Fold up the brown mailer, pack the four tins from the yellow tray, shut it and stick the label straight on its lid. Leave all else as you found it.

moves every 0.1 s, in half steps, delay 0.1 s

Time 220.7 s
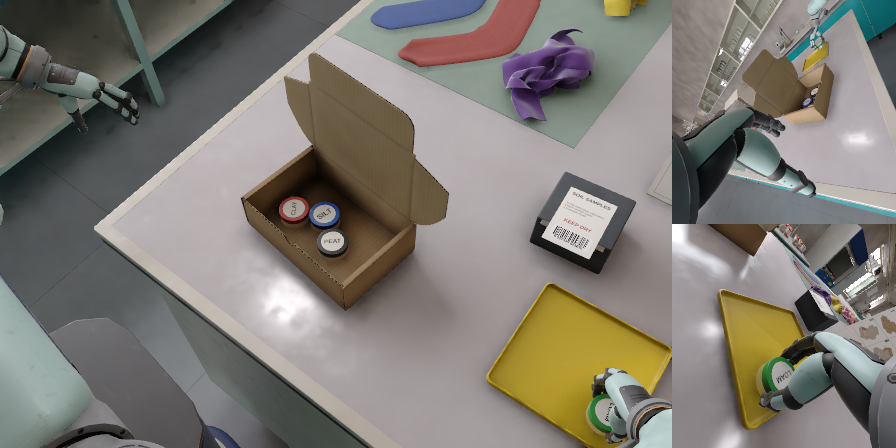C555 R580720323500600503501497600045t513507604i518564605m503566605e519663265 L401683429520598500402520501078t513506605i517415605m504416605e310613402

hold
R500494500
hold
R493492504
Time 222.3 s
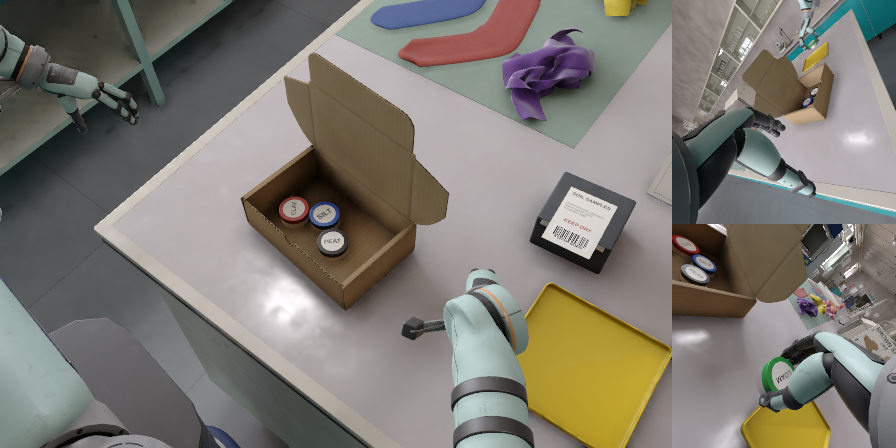C555 R534700351502600504532496595045t513507604i518564605m503566605e518644255 L400683429520598500402520501078t513506605i517415605m504416605e310613402

R429502576501508501500
R433506580
R438506584
R439504583500500500500
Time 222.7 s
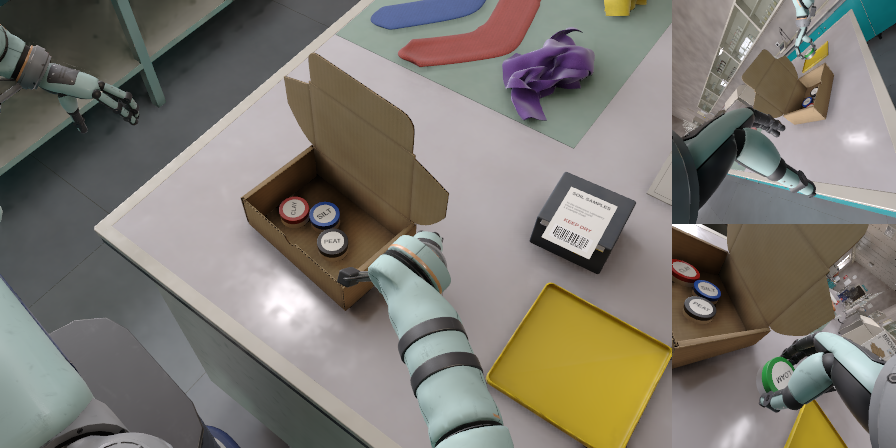C555 R518701368502600504538495592045t513507604i518564605m503566605e521650272 L400683429520598500402520501078t513506605i517415605m504416605e310613402

R442510577
R447520571500500500500
R457534558
R467550544
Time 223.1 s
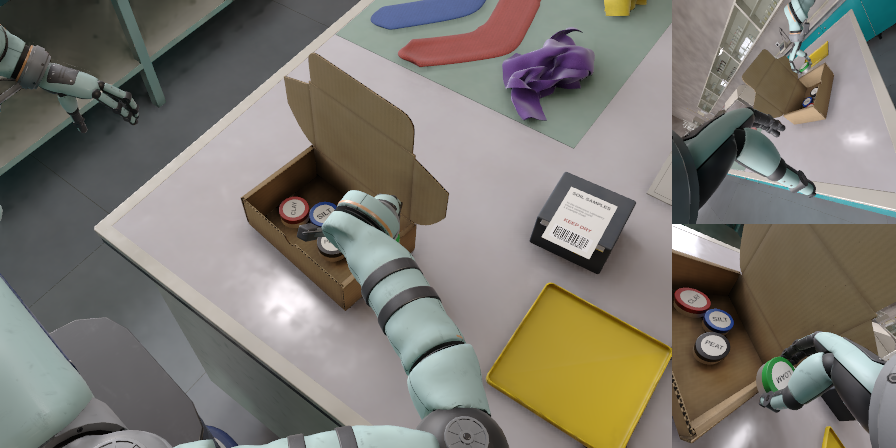C555 R505704386501600503538496592045t513507604i518564605m503566605e520656293 L400683430520598500402520501078t513506605i517415605m504416605e310613402

R482574522t502521498
R495586506e486550515
R500566497
R501536496
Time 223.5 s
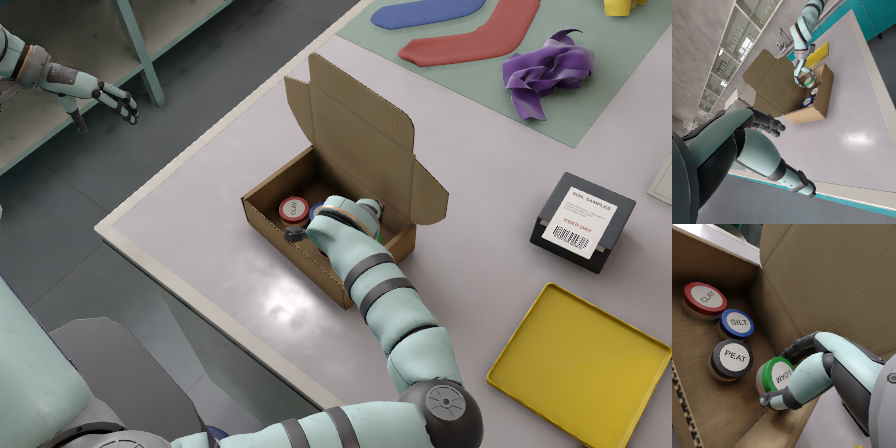C555 R500720393502600503538496592045t513507605i518564605m503566605e517666301 L400683430521598500402521501078t513506605i517415605m504416605e310613402

R501516496
R501508496
R500502497
hold
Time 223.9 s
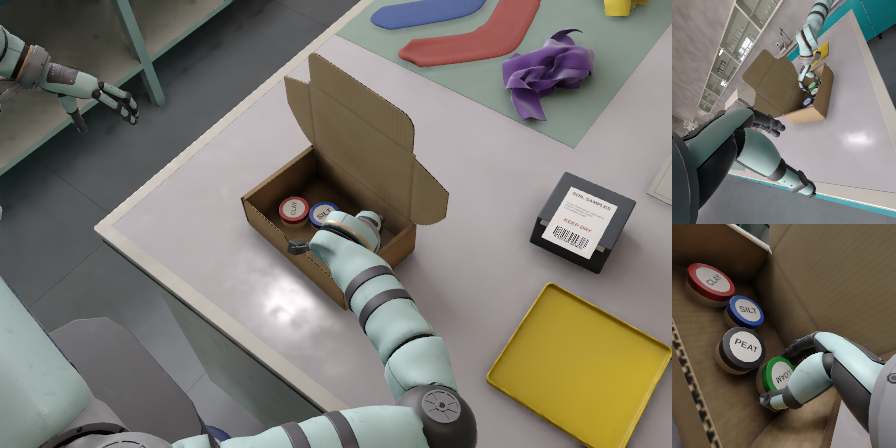C555 R501726393501600504538496592045t513507605i518564605m503566605e516669301 L400683429521598500402521501078t513506605i517415605m504416605e310613402

hold
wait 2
R500496494
R501496493
hold
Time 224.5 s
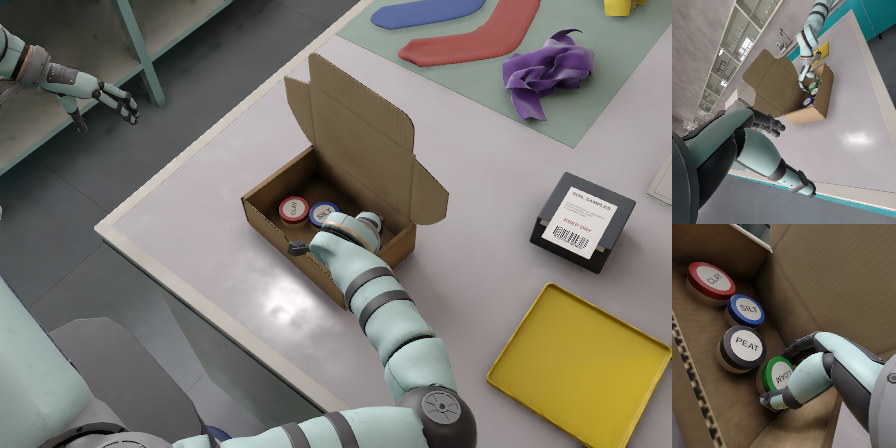C555 R501726393502600504538496592045t513507605i518564605m503566605e516669300 L400683430521598500402521501078t513506605i517415605m504416605e310613402

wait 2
Rt501511499i499494499m500497499
R500496497t501500500i500499500m500499500
Rt500499500i500501500m500501500
Rt500499500i500502500m500502500
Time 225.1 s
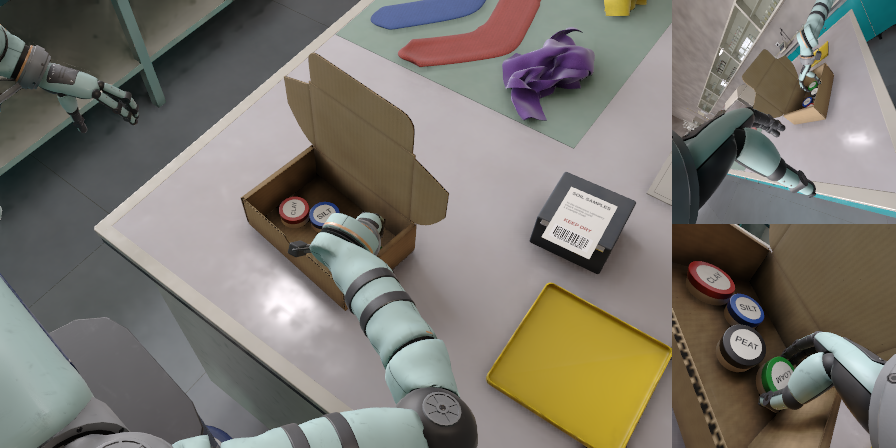C555 R501726393501600504538496592047t513506605i518565605m503566605e516669300 L400683430521598500402521501078t513506605i517415605m504416605e310613402

Rt499499500i500502500m500503500
Rt500498500i500503500m500503500
Rt500493500i500510500m500509500
Rt500495500
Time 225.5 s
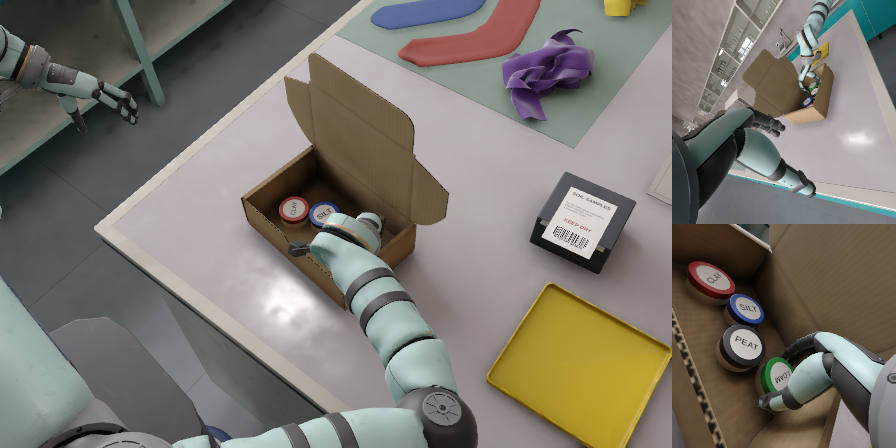C555 R501726393501600504538496592052t513504605i518567605m503569605e516669300 L400683430521598500402521501078t513506605i517415605m504416605e310613402

Rt500499500m500506500
hold
hold
R500496497
R500494497
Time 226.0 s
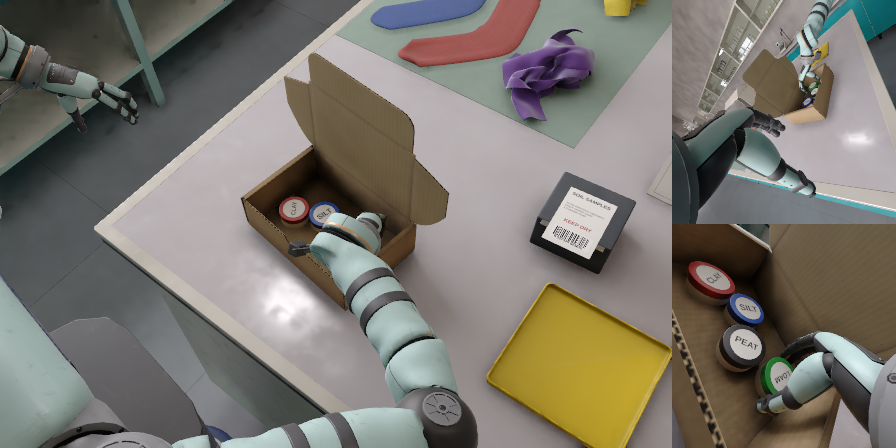C555 R501726393501600504538496592064t513501605i518576605m503577605e516669300 L400683430521598500402521501078t513506605i517415605m504416605e310613402

R500490497
R500466497
R499430499
R498410493
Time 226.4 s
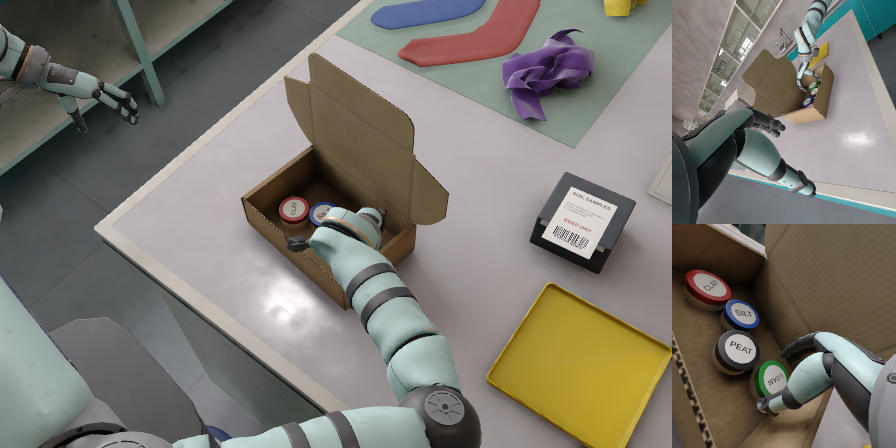C555 R501720393502600504538496592064t513501605i518576605m503577605e517667300 L400683430521598500402521501078t513506605i517415605m504416605e310613402

R495408482500502500500
R493414469503502500500
R494422456504502498500
R497434442506502497500
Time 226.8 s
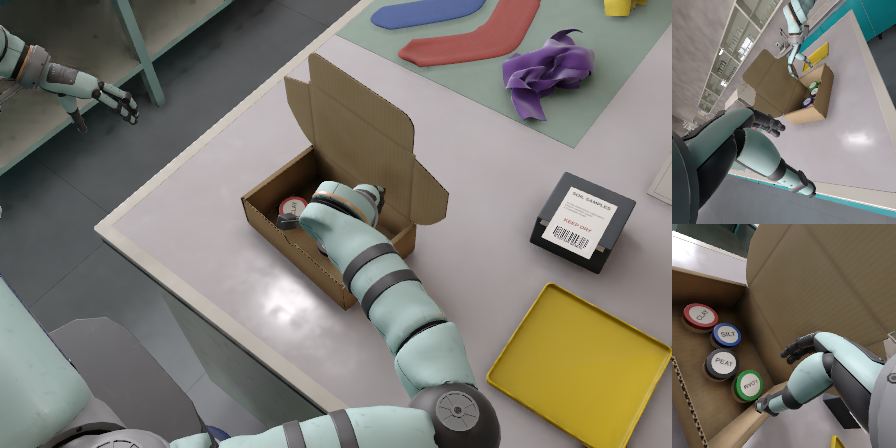C555 R500701388502600506539494592064t513501605i518577605m503577605e520656296 L400683430521598500402521501078t513506605i517415605m504416605e310613402

R502444431508502497500
R512454423508502497500
R524462419506502497500
R534470417506502497500
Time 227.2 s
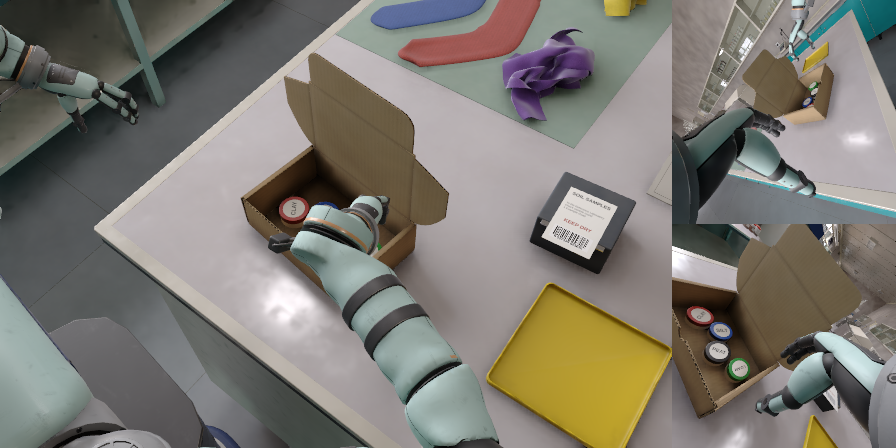C555 R502690373505599512540487591064t513501605i518577605m503577605e522648281 L400683429521598500402521501078t513506605i517415605m504416605e310613402

R541474415507502498500
R535482434504502498500
R516492468
hold
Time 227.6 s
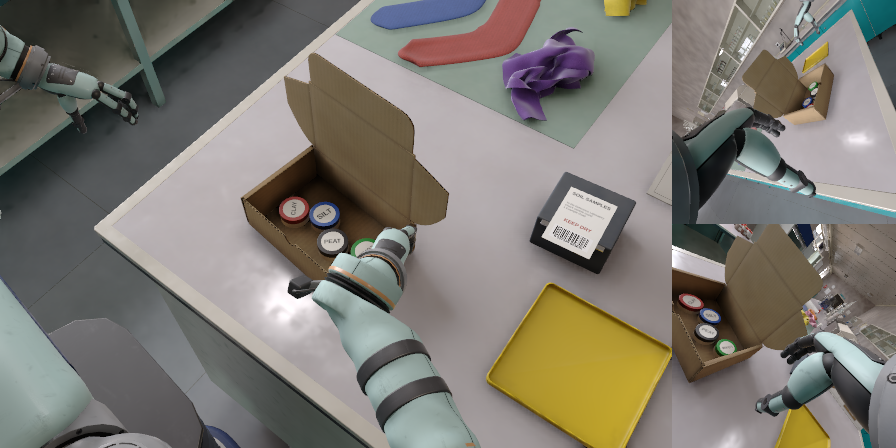C555 R509685358508598516541482589064t513501605i518577605m503577605e519642260 L400683429521598500402521501078t513506605i517415605m504416605e310613402

R500498500
hold
L498498496
L504500487497504503500
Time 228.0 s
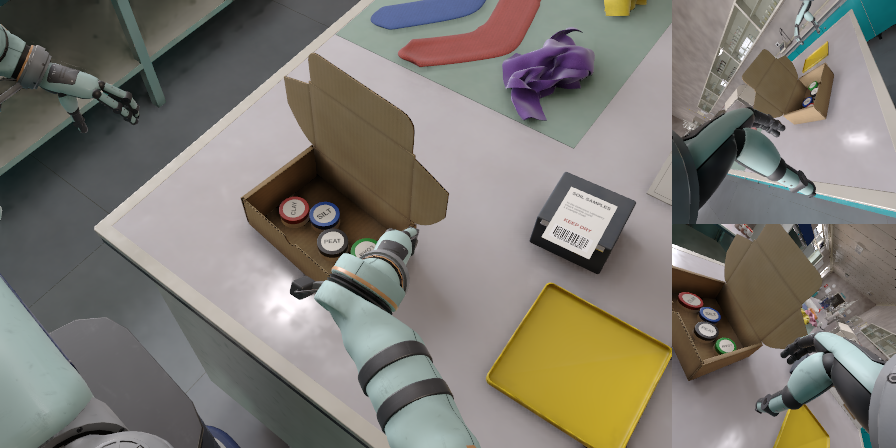C555 R510685358507599516541483589064t513501605i518577605m503577605e518642259 L400683430521598500402521501078t513506605i517415605m504416605e310613402

L515506475493512504500e508520527
L524514465489518509500e510536542
L528522458486522515500e517548555
L531526458488522519500
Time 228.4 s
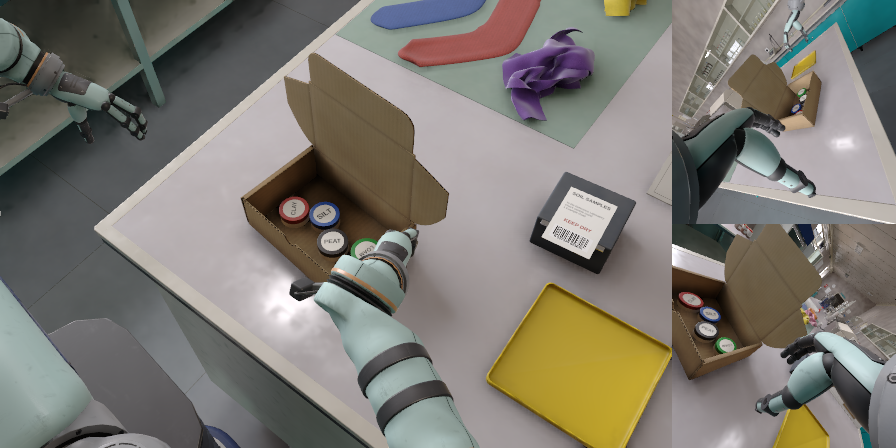C555 R510685358507599516541483589064t513501605i518577605m503577605e518642259 L404686423514599492402515510078t513506605i517415605m504416605e312617407

L536526462492518520500
L540526475499510521500
L549520491509500520500e549592565
L561512505516486512500e558596558
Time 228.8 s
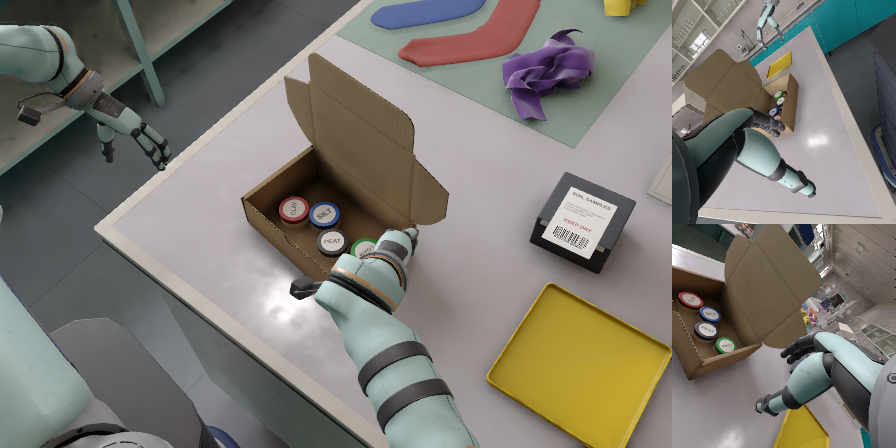C555 R510685358507599516541483589064t513501605i518577605m503577605e518642259 L413693417497599488402500521078t513506605i517415605m504416605e319632422

L570502519518470501500e558592543
L576488530518460492500e561592535
L575476534515454484500e559588525
L568470536513452477500e551578515
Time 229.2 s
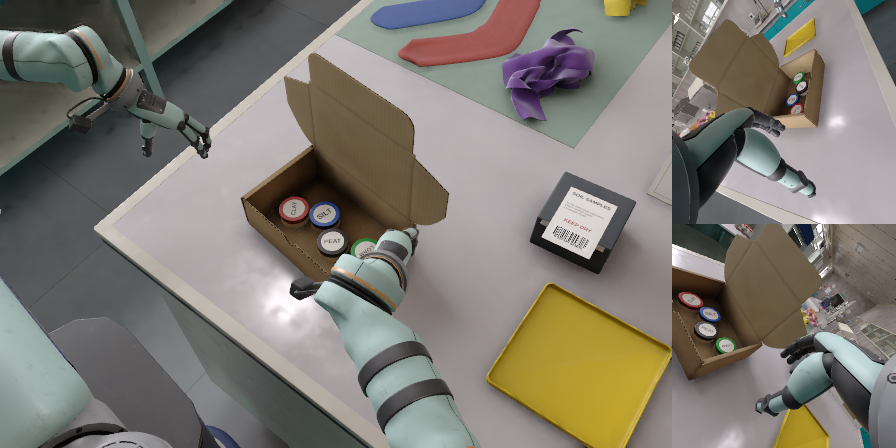C555 R509686358507599515541483589064t513501605i518577605m503577605e518641259 L429693423498600499400498497078t513506605i517415605m504416605e332652432

L555464532509454476500e546562507
L538470524504462479500e534548502
L523478516502476483500e523532499
L509488505501488490500e511518500
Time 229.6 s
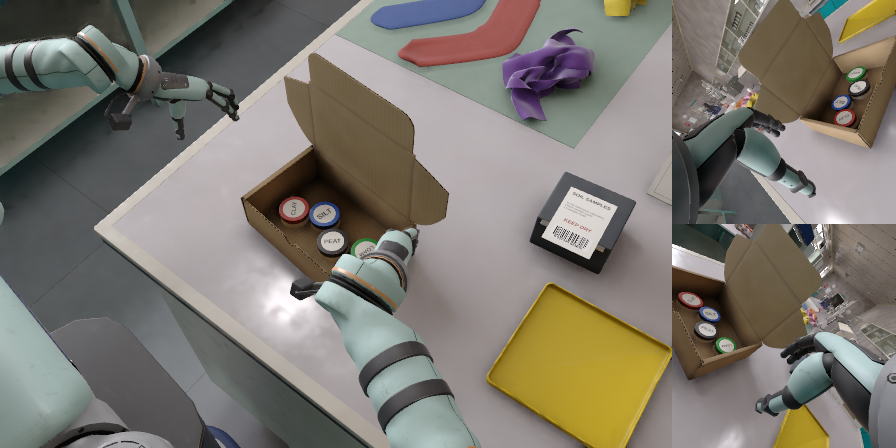C555 R510685358507598516541483589064t513501605i518577605m503577605e518641259 L440686430514599506407515466078t513506605i517415605m504416605e342666434

hold
L499498499
hold
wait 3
L499498501
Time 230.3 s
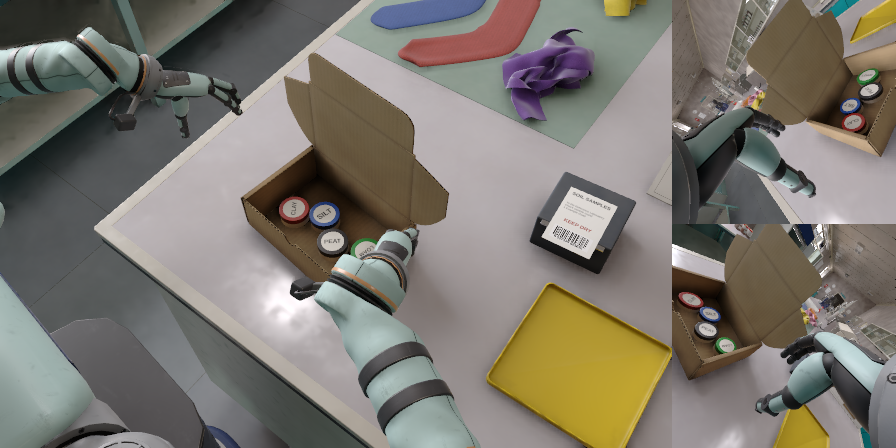C555 R510685358507599516541483589064t513501605i518577605m503577605e518642259 L441686431516598506409517463078t513506605i517415605m504416605e343668434

hold
L497498500
hold
hold
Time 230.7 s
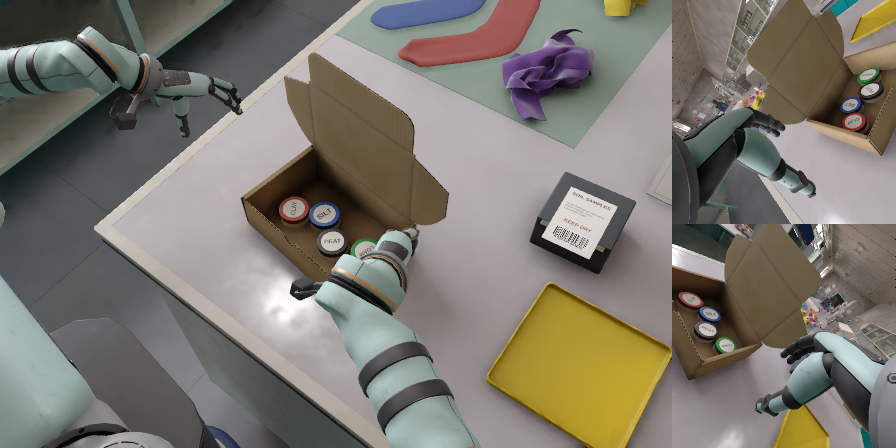C555 R510685358507599516541483589064t513501605i518577605m503577605e518642259 L441686431516598506409517463078t513506605i517415605m504416605e343668434

hold
Lt509493502i502493498m500497500
Lt535471498i505480490m500483498
Lt546446484i508473484m501467490
Lt534434470i509471477m501462480
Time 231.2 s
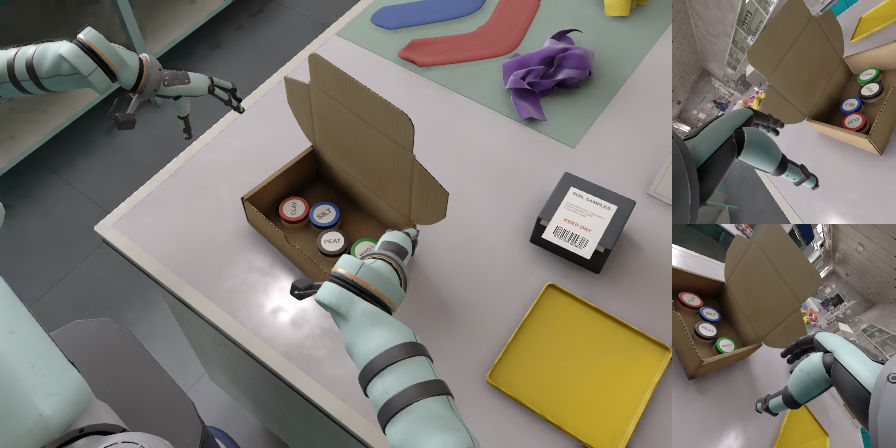C555 R510685358507599516541483589064t513501605i518577605m503577605e518642259 L441686431516598506409517463076t526497606i519407603m504410606e343668434

Lt513449472i507480481m501471479
Lt498471483
Lt495488492
Lt496494496m500498498
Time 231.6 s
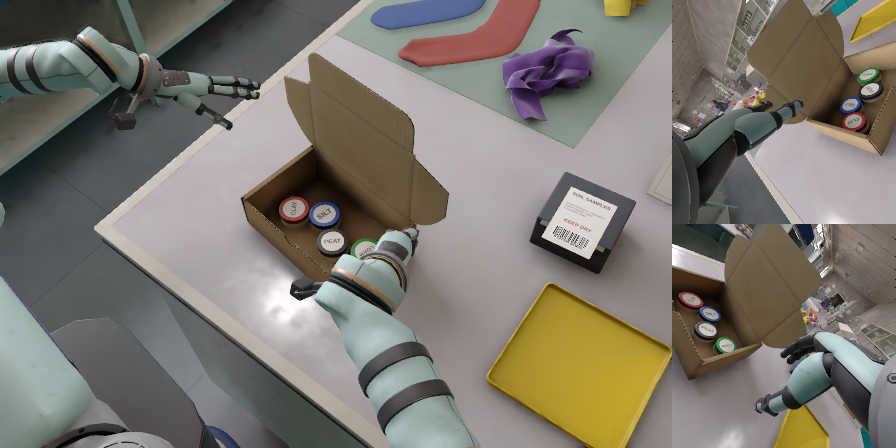C555 R510685358507599516541483589064t513501605i518577605m503577605e518642259 L441686431516598506409517463046t562433577i529378579m505370584e343668434

Ri500501500
Rt509507501i501509499m500504500
Rt531524498i504525492m500519500
Rt544547485i507533485m501539491
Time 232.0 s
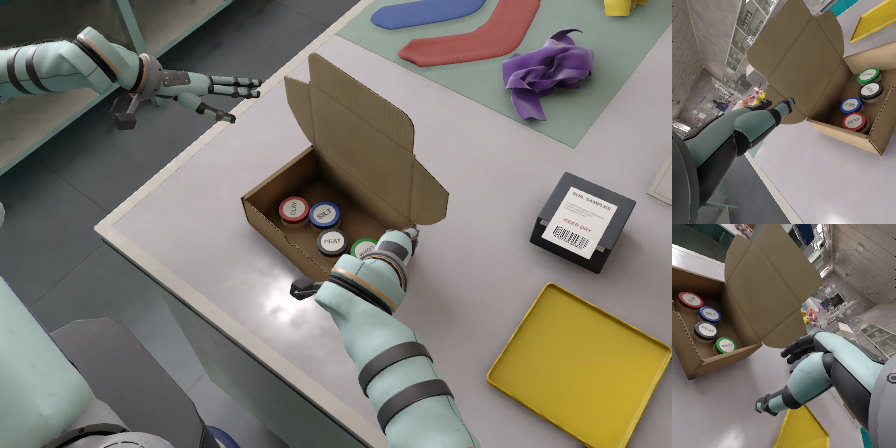C555 R510685358507599516541483589064t515502605i518579605m503578605e518642259 L441686431516598506409517463042t558427573i529377578m505368582e343668434

Rt532564468i509533477m501545479
Rt514550471i507523480m501532480
Rt500529481m501517485
Rt498509494
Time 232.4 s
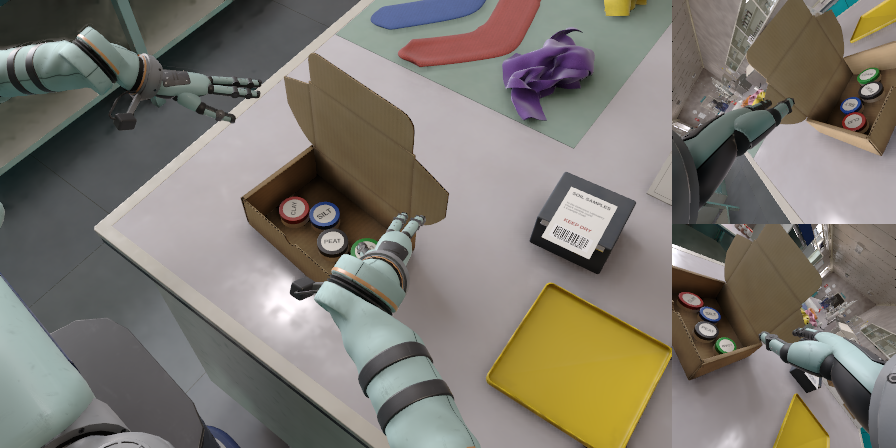C555 R510685358507599516541483589048t561562581i527618583m504626589e518642259 L441686431516598506409517463042t558427573i529377578m505368582e343668434

Rt498504497
R504500498 L499500501
R528514499500508500500t499502499e501504499 L501514525500492500500
R555528502500516500500e503512503 L506528552500482500500
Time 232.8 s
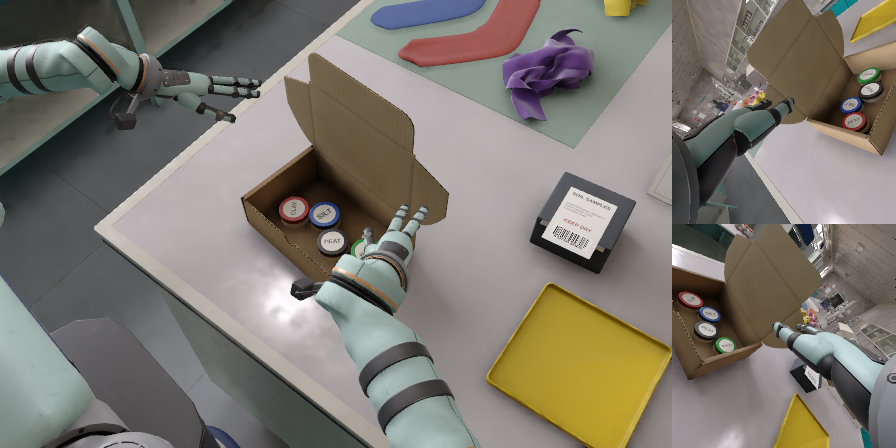C555 R510686358507599516541483589042t558573573i529623578m505631583e518642259 L441686431516598506409517463042t558427573i529377578m505368582e343668434

R560532512501518499500e506520514 L513532559500480500500
R556528522501518499500 L524526553501482501500
R547520538500518500500 L541518541503484500500
R534510548500514500500 L551510531501486499500
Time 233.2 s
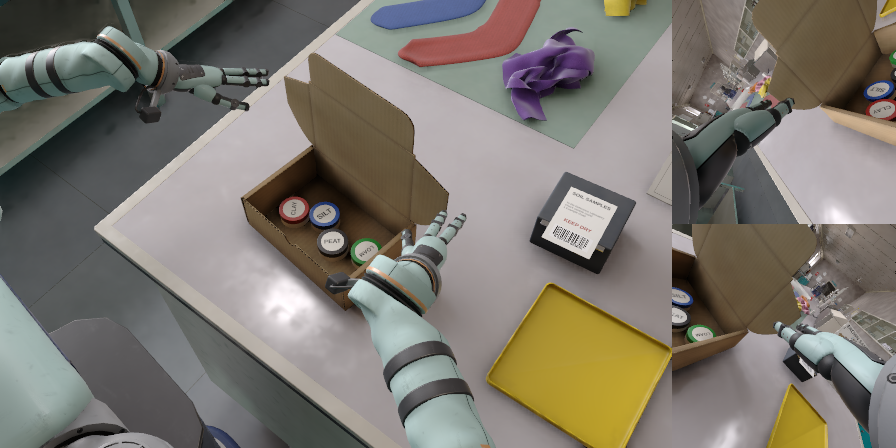C555 R523692361509598515553483583041t558574573i529623578m505631583e520645262 L444693444514599508414517451042t558427573i529377578m505368582e346673434

R518502533500508497500 L534504516501490499500
R503498511
hold
hold
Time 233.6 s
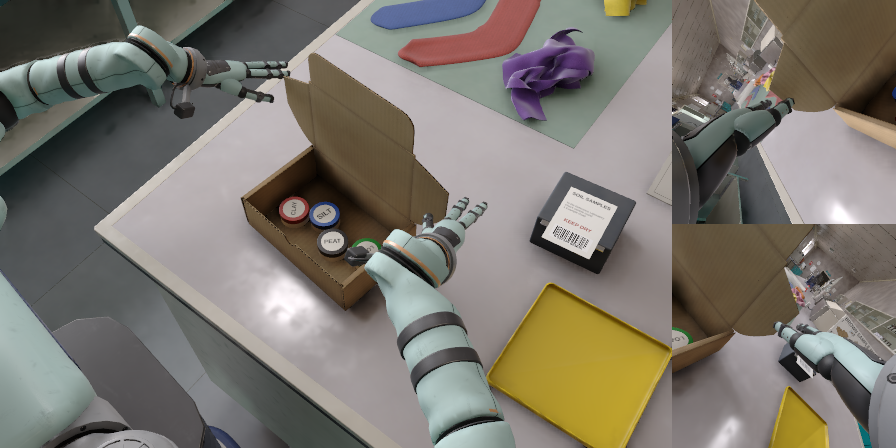C555 R528695368510599513558483580041t558574573i529623578m505631583e521648269 L452695448514599509418517445042t558427573i529377578m505368582e354675434

hold
hold
R499500501 L501498501
R499498501 L501496501
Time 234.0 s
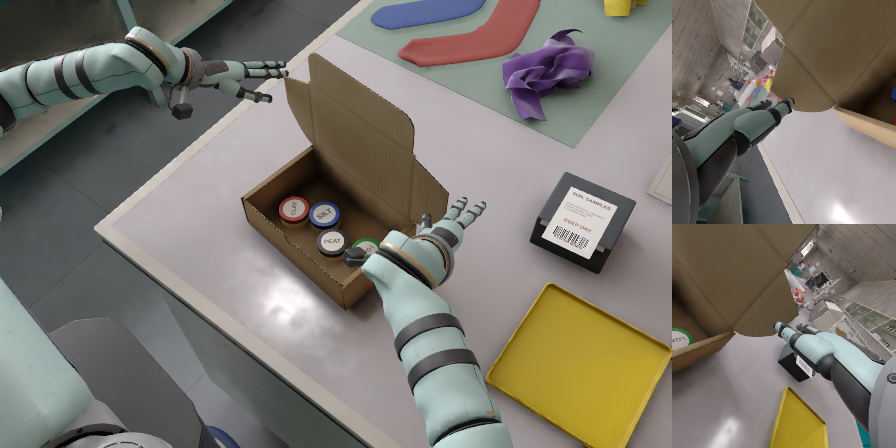C555 R527694368511598514558483580041t558574573i529623578m505631583e521649269 L451695448514598510418517445042t558427573i529377578m505368582e354675434

hold
hold
hold
R489498506 L502498486
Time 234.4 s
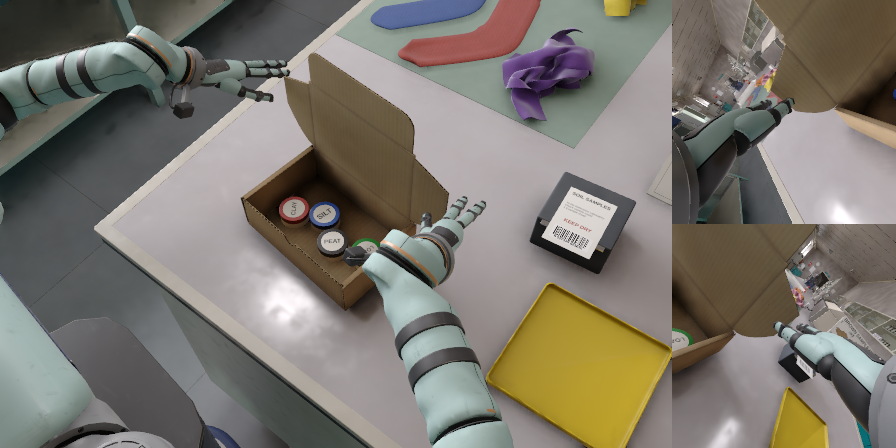C555 R527694368511598514558483580041t558574573i529623578m505631583e521649270 L452694448515598510418517445042t558427573i529377578m505368582e354675434

R481498512501500501500 L506498473
R482498508 L502498474
R484498499500498500500 L497498483
R484498493 L492498485501502501500
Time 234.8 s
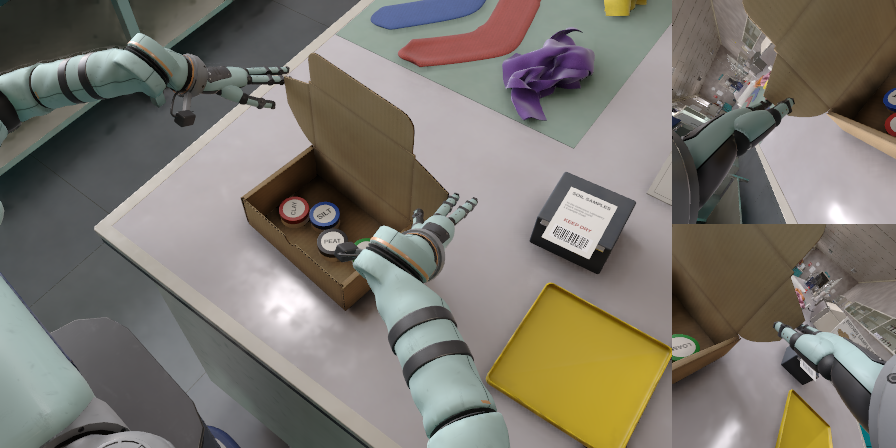C555 R524695370510598514558483580041t558574573i529623578m505631583e521649272 L453695444515598510418518445042t558427573i529377578m505368582e356676434

R483496489500496500500 L490498482500504500500
R476498488500494500500 L485498478500506500500
R470498488500494500500i503500500 L485498472500506500500
R464498488500492500500 L488498466500508500500
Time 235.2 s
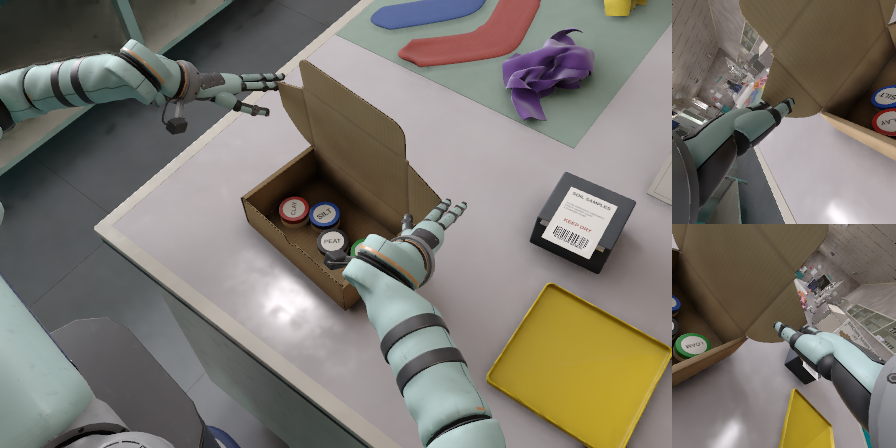C555 R520695368509598515556482581041t558574573i524623578m505631583e521649270 L450695440515598510417518447042t558427573i524377578m505368582e353676434

R460498493499490499500i506500499 L490498461500510500500i505500499
R456498500499488499500i508500499 L497498456500510503500i510500499
R455500507499488499500i510500499 L506500456500512503500i511501499
R460502517497488500500i509500498 L514500459501512501500i508500498
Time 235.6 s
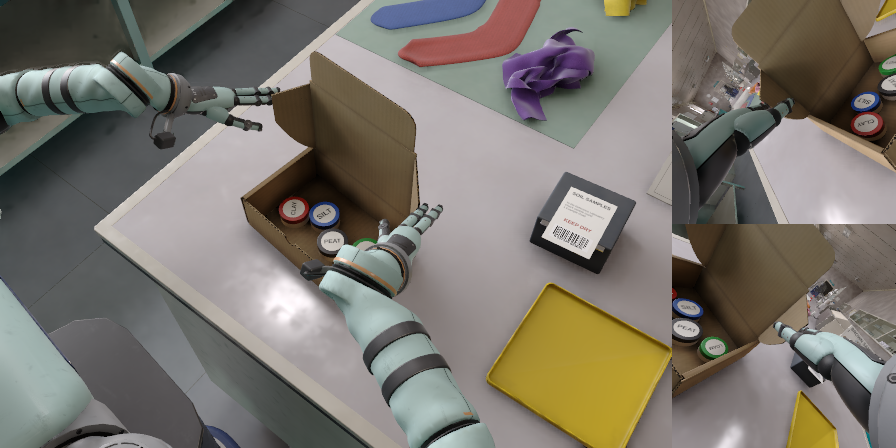C555 R512694367509598516552481583041t558574573i524622579m505631583e521649269 L449695432515598509414518451042t558427573i525377579m505368582e352676434

R464502524497490500500i509500498 L520500464501510501500i507501499
R471500525497492500500i507499498 L523500470499510501500
R478498521499492499500 L519498477499508501500
R485496513500494500500 L511496485
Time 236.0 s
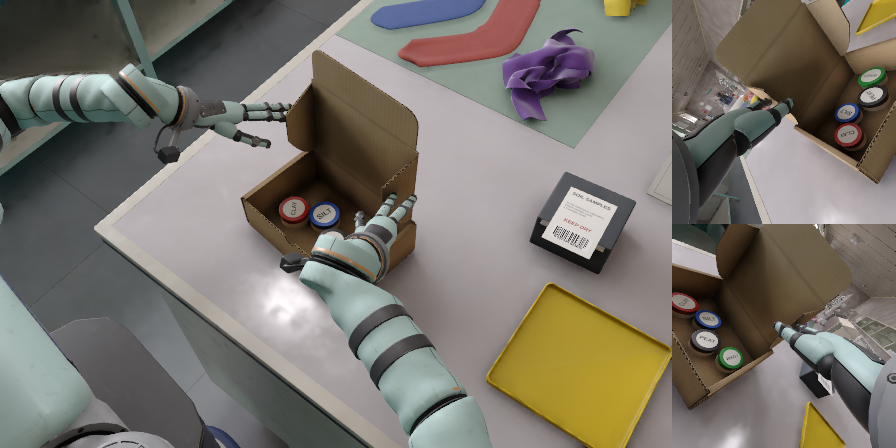C555 R506695372508598516547482587040t558574573i531621579m505631583e522651275 L454695425516598508411518457041t558427573i531378578m505368582e357678434

R490496505i503501496 L505496491
Ri503502495 Li502500500
Ri502502495 Li501499500
Ri501502494
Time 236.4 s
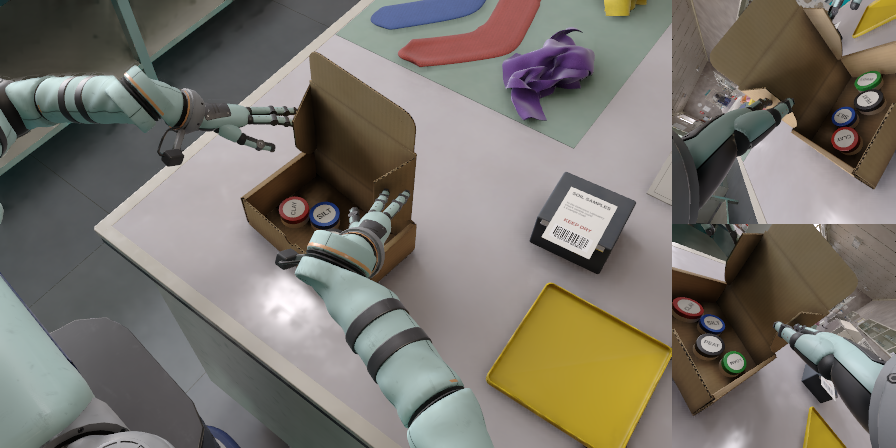C555 R504695373507598516546482587040t558574573i532621580m505631583e522652277 L455695424515599507411517458041t558427573i531378578m505368582e360678434

Ri501503493
Ri501503493 Li501500499
Ri500503495 Li500499499
hold
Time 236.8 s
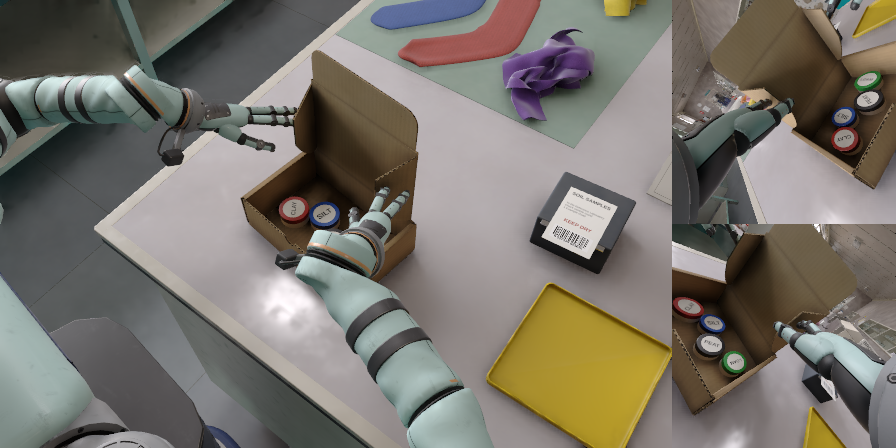C555 R504695373507598516545482587041t558574573i531623575m505631583e522652277 L455695424516599507411517458041t558427573i530377578m505368582e360678434

Ri500501499
Ri500501501 Li501500500
R513496477i500500502 L478494515
R539492444 L445490541500502500500e432488499
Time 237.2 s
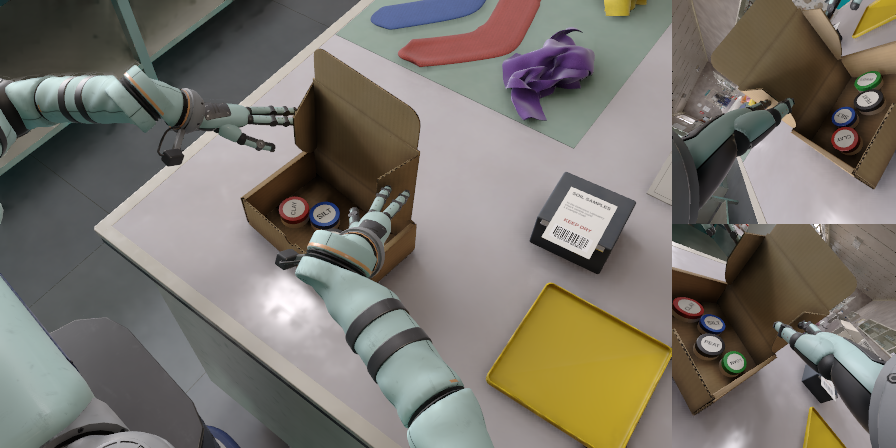C555 R505695372507598516545482587042t558574573i530625575m505631583e522652277 L454695424516599507411517458042t558427573i529377578m505368582e360678434

R546482431500494500500i500499502 L431486553501510499500
R540472436501484499500i500499502 L435480552501520496500i499500500
R527460457503482497500i499499502 L451474547501528493500
R511450483504482498500 L470470541501534490500
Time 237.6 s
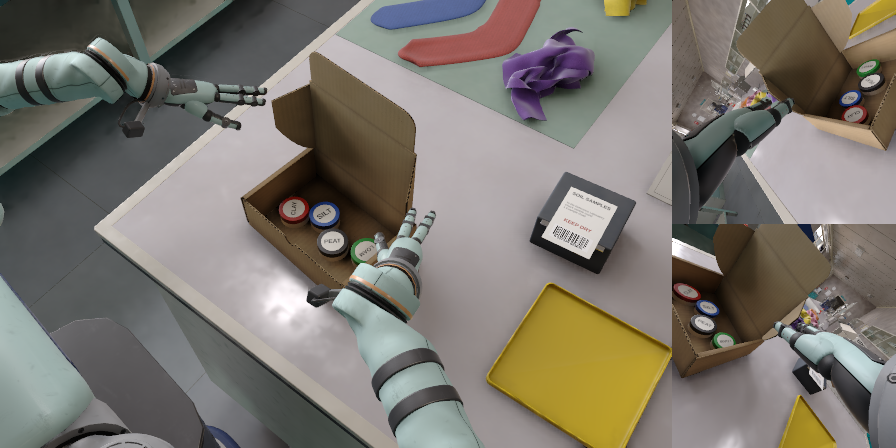C555 R514691359507598518538481590041t558574573i530624577m505631583e519645259 L441692435519598506407520468042t558427573i529377578m505368582e341673433

R492440509507486498500 L490470531502534486500
R474432528508494497500e505476518 L505468524504534479500
R462430541508498497500 L515470517501534476500e513532495
R458434551507500498500 L520470511501534476500e527540498
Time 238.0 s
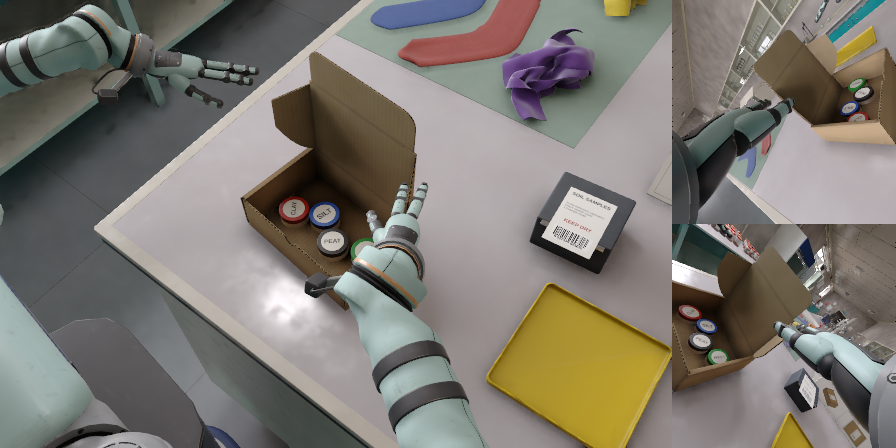C555 R511677362508597523530475592041t558574573i529623578m505631583e518639257 L440685442533595501406533494042t558427573i529377578m505368582e334671430

R460446561507500498500 L527474506498534473500
R464456568 L533476503495532473500
R467468576504500498500 L535478500492532473500
R472478583 L538482497489534473500
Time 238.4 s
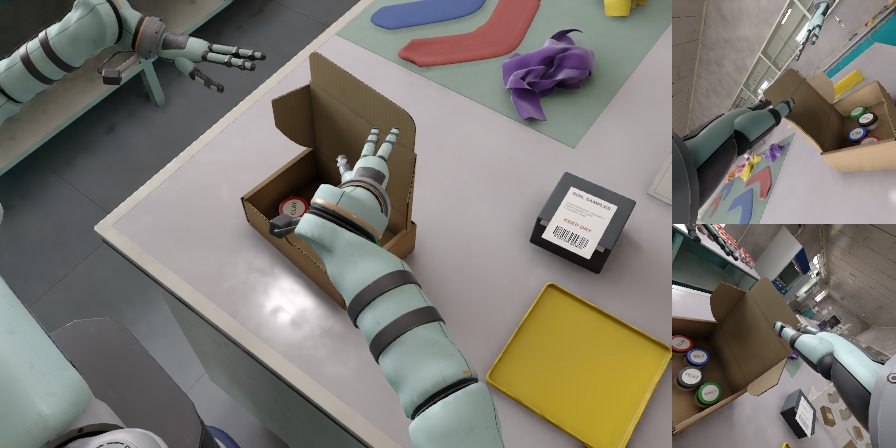C555 R503666377508596527530472591041t558574573i529623578m505631583e521637272 L447680443549586487415551516042t558427573i529377578m505368582e342680430

R474488586 L541482497486534474500
R477496583 L542482496486532474500
R480504577 L542484496486532474500
R483514571 L542484496486534474500
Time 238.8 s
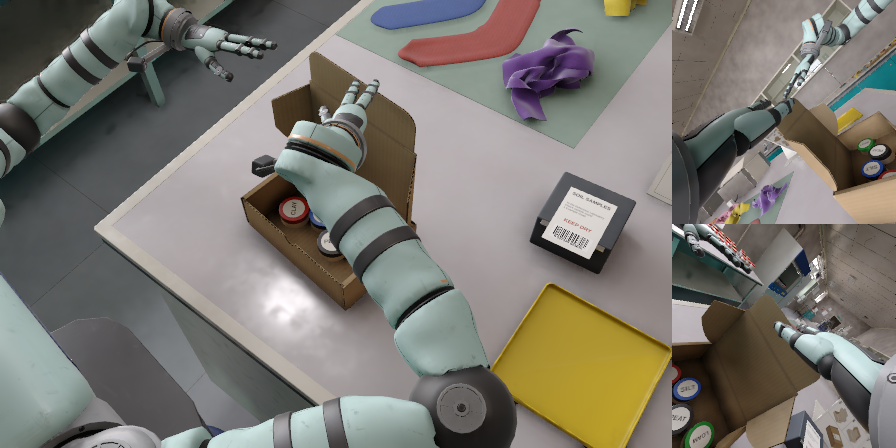C555 R497665396509596527530471591041t558574573i529623578m505631583e520638294 L457676442560572464434569530042t558427573i529377578m505368582e358687430

R489514550 L532486495490524482500
R495506520 L514492494496510493500
hold
hold
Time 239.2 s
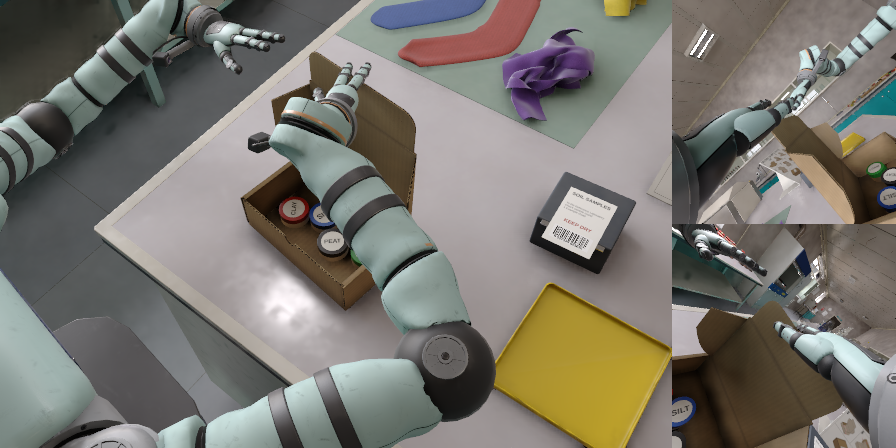C555 R495667406509596528530471591041t558574573i529623578m505631583e517640305 L463674442561562451447578534042t558427573i529377578m505368582e372687429

hold
R501498499
R503500500
R506508503
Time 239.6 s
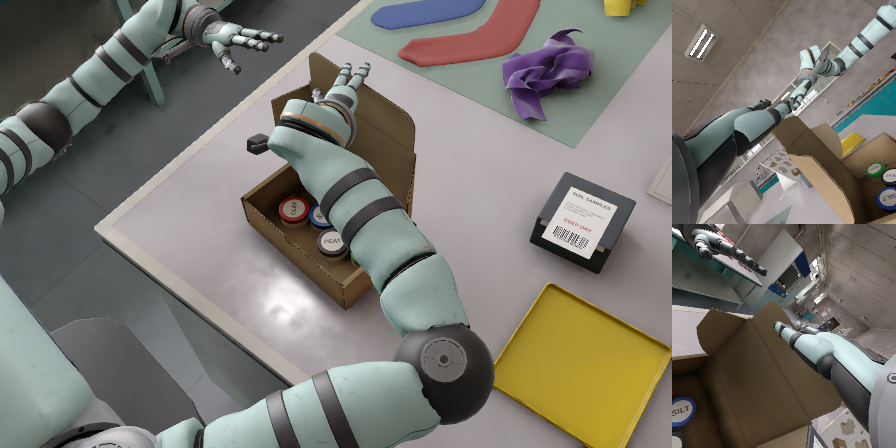C555 R495667405509596528530471591041t558574573i529623578m505631583e517641305 L462674442561563451447578534042t558427573i529377578m505368582e372687429

R506512500
R487506482i500499501
R466502463
R458500458497500500500i500497504
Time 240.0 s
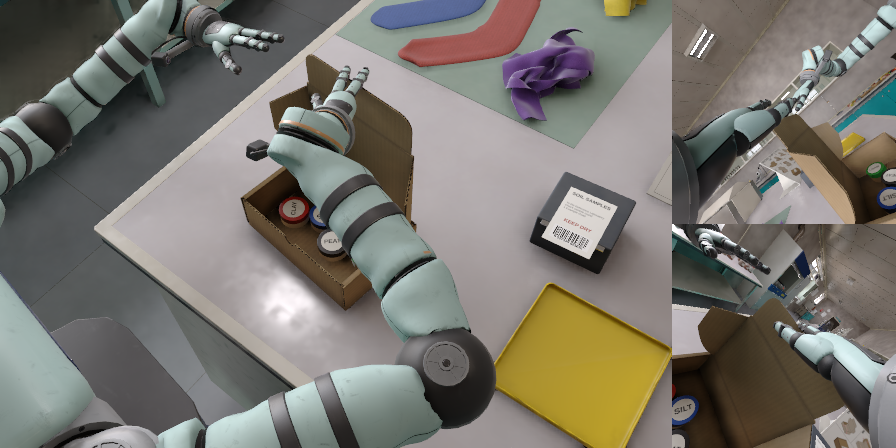C555 R493669404509595529530470591042t558574573i529625575m505632583e517642304 L462674442561563451447578534042t558427573i529377578m505368582e372687429

R456500456
R458504458i500497504
R459510459
R459514456
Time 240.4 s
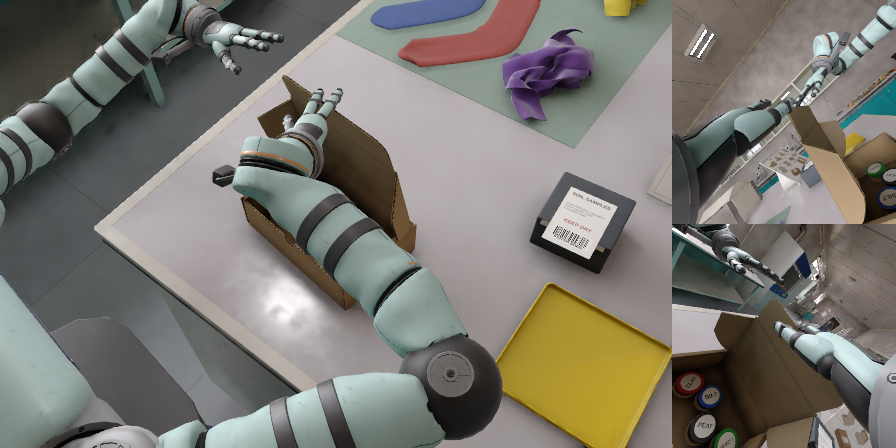C555 R484670395509596528530470591041t558574573i529623577m505631583e518640301 L462674442561563451447578534042t558427573i529377578m505368582e372687429

R459516456i499498503e501494493
R468514467i499498503
R477512478
R481520479i500496505
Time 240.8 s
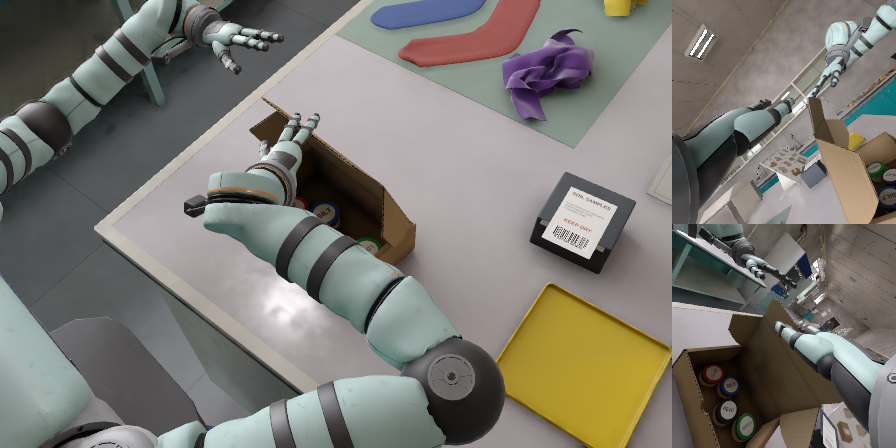C555 R477673387509595528530470591042t558574573i529624576m505631583e518639300 L462674442561563451447578534042t558427573i529377578m505368582e372687429

R481528479
R482536481i500495506
R487540482m500500499
R494542480i500495506
